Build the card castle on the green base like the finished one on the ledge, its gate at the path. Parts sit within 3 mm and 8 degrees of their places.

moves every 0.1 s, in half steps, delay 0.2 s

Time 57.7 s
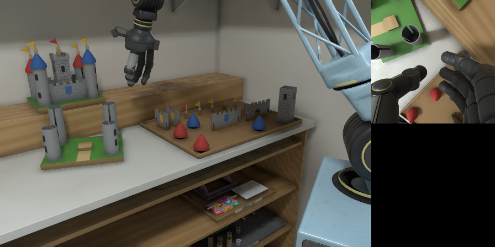C520 R461555522477597511516493599020t500478675i530521678m500521677r470523678e548457428

R619512535502462487500t500499500i500500501m500500501
R619514535502464487500i500501500m500501500
R619518535502466487500i500501500m500501500
R619520535503466489500
R619522535505466488500e528494510
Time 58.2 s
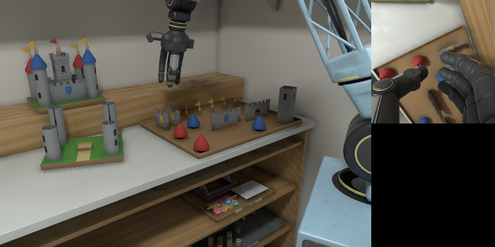C520 R492558531485599505481492598020t500478675i530521678m500521678r470521678e559454433

R616528534505468490500e525496511
R614532535505470490500
R612540533504474492500
R602550530504476492500
R576562522504480492500
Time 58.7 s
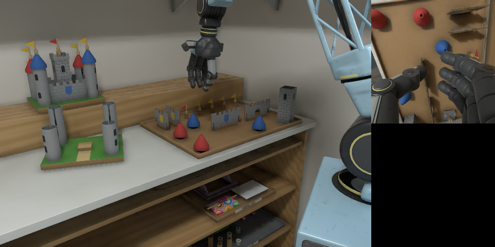C520 R522565540492599506453491588021t500477676i530521678m500521678r470521678e567452437

R549566514504486494500
R523562505503492497500
R507550502
R500528500
R500510500
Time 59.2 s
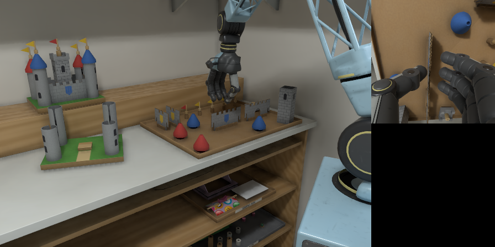C520 R537581544494600507441491580021t500477676i530521678m500521678r470521678e566455443

hold
hold
R502514499
R506528498500502500500
R504542499
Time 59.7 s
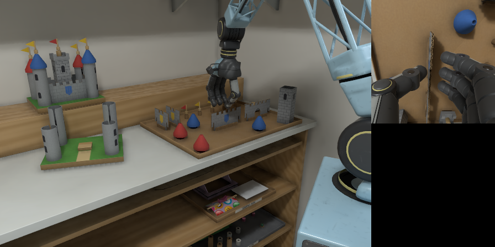C520 R537584545495600508441491580021t500477676i530521678m500521678r470521678e566455444

R500544500
R500540500
R500532500
R502518499
hold
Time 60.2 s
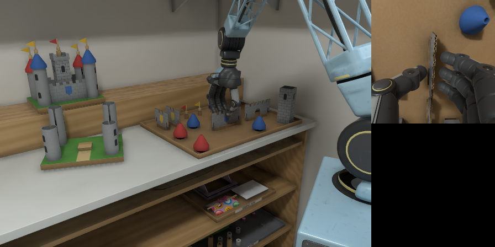C520 R538594545495600507442491581021t500477676i530521678m500521678r470521678e563458448

hold
R500498500
Rt500501500i500498500m500499500
Rt500504500i500495500m500495500r500496500
hold
Rt500504500i500495500m500495500
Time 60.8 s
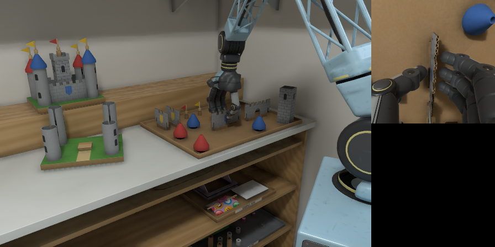C520 R538595544495600508442491581020t500477676i530520678m500521678r470521678e563458448

Rt500504500i500495500m500495500r500496500
Rt500504500i500495500m500495500r500496500
Rt500504500i500495500m500495500
Rt500504500i500495500m500495500r500496500
Rt500504500i500495500m500495500r500496500
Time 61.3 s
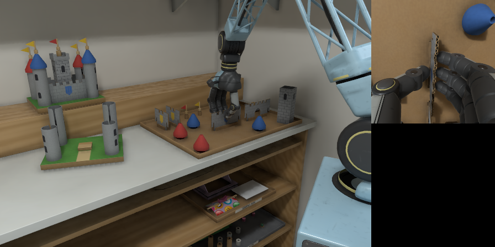C520 R538595544495600508442491581006t500483676i530513678m500513678r470514678e563458448

Rt500501501i500496500m500496500
Rt500499500i500500499m500500499r500496500
Ri500500499m500501499r500496500
Rt500504499i500497499m500497499r500501500
Rt500507498i500495499m500495499r500500499
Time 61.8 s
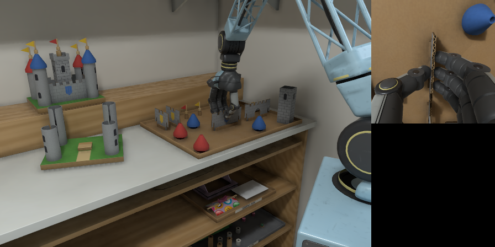C520 R538595544495600508442491581003t500484676i530510678m500510678r470509678e563458448

Rt500509497i500494499m500494499r500498499
Ri500494498
Rm500495498r500497499
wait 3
R500498500
R500486500
R500472500
R497458499
R491454497
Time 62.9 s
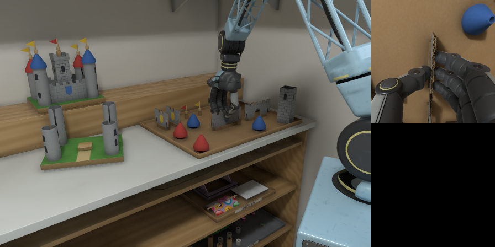C520 R538594545495600508442491581000t500486676i530509679m500509678r470509678e564457447

R472442490500502500500
R448432483500504500500
R425424476502506499500
R407426471502510499500
R397428466500512500500
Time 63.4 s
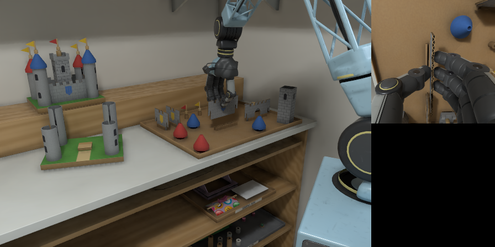C520 R532581543494600508443490582000t500486676i530508678m500509678r470510678e565454441

R392434465498512501500
R390438466498514501500
R388440467500514500500
R386446465500514500500
R384454466501514502500e450516487
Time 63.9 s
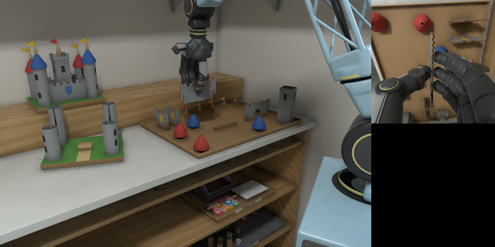C520 R503561534496600509454490588000t500486676i530508678m500509678r470510678e559454432

R380468467501514502500
R377478464501514502500
R378482460500514500500
R380478455498514501500
R381476450501514502500
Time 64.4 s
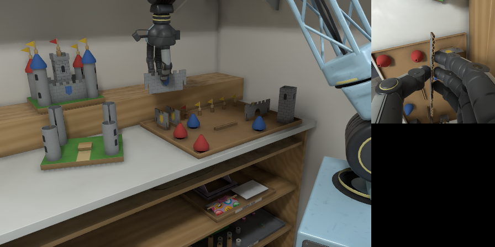C520 R475552526497599510464490593000t500486676i530508678m500509678r470510678e548458430

R383474450501512502500
R383472445501512502500
R384472447498510501500
R383478450498506501500
R383488458501504502500
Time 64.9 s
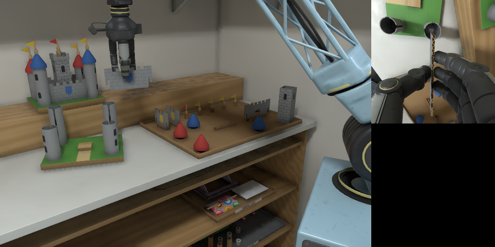C520 R445545513498599510476489596000t500486676i530508678m500509678r470510678e532467428

R393504474501502502500
R406520490
R423540510498500501500
R438550518
R461548517m500494498
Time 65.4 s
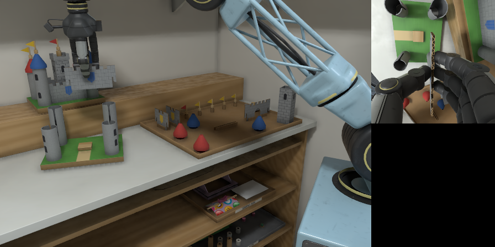C520 R416543504498599510479490597000t500486676i530508678m500509678r470510678e513484432

R481538512
R495518504
R498508501
R500500500
hold
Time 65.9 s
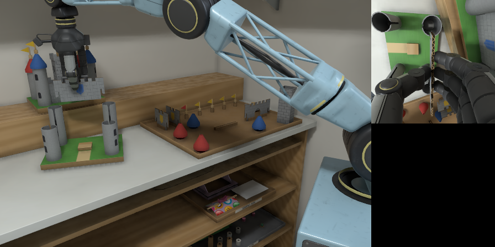C520 R407554506498600509480490597000t500486676i530508678m500508678r470510678e505497438

R501500502498500501500
R501510502497502503500
R501520504493504504500
R501526504495504504500
R501528504
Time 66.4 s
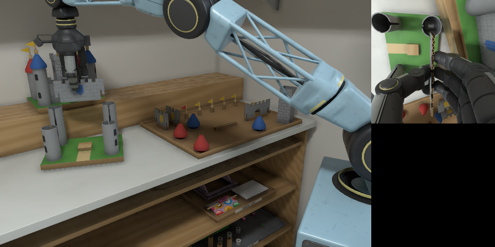C520 R407555507497600508481492598000t500486676i530508678m500508678r470510678e506496439

R500530500498502501500
R500532500
R501538502
R500542500
R501544497
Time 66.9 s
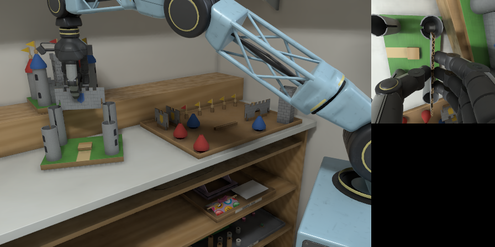C520 R407563507496600505483494598000t500486676i530508678m500508678r470510678e506497439

R500550500
R500550500
R500548500
R500542500
R500532500e493506490
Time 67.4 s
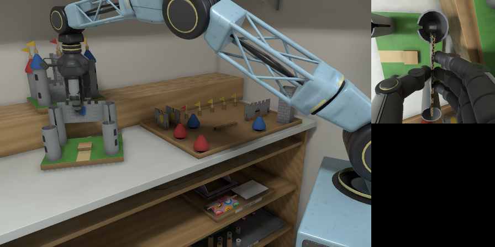C520 R407576507496600505483494598000t500486676i530508678m500508678r470510678e504498438

R502518499e494502489
Re498500494
hold
hold
R497504499502500499500
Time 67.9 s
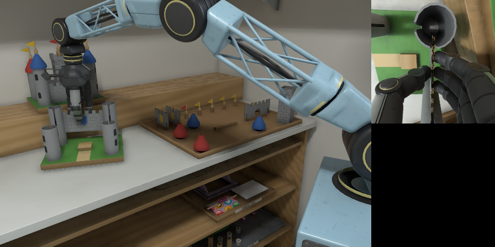C520 R407581507496600505482494598000t500486676i530508678m500508678r470510678e503499437

R500506500
R503506501503500501500t500507497m500493497r500498499
R507504502
R506504500502500499500
R500508500501500497500
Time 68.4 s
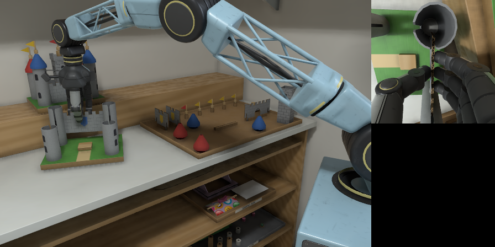C520 R407582507496600506483493598000t500486676i530508678m500508678r470510678e503498436

R496518499501500496500
R495524497501500496500
R496530499
R497530499
R500524500500502500500
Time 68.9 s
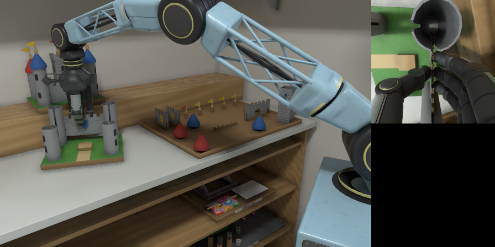C520 R407586507498600507482492598000t500486676i530507678m500508678r470510678e501501436

R500518500
hold
hold
hold
Rt500505498i500497498m500495497
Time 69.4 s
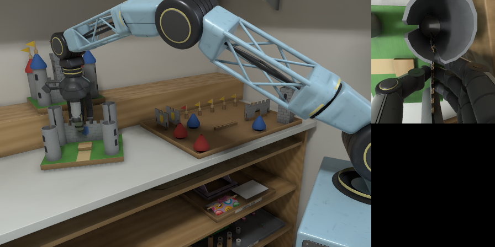C520 R406591507498600508483492598000t500486676i530507678m500508678r470510678e501502436

Rt500502499i500499499m500498499r500499499
Rt500499500i500501500m500501500r500501500
hold
Rt500499500i500501500m500501500r500501500
R500498500t500499500i500501500m500501500r500502500
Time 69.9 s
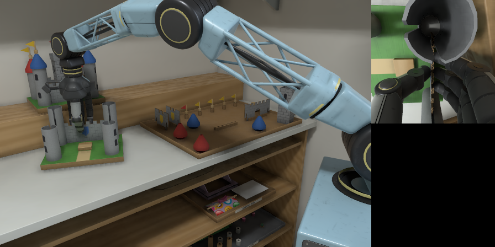C520 R407591507498600508483492598002t500484676i530508678m500509678r470511678e501502436

R500480500t500497500i500503500m500503500r500503500
R502456499t500493500i500508500m500508500r500507500
R505432503t500492500i500512500m500510500r500509501
R512420505499498498500t500495500r500506501
R537416516501496496500r500503500
R565416525501494496500i500502500m500502500r500501500
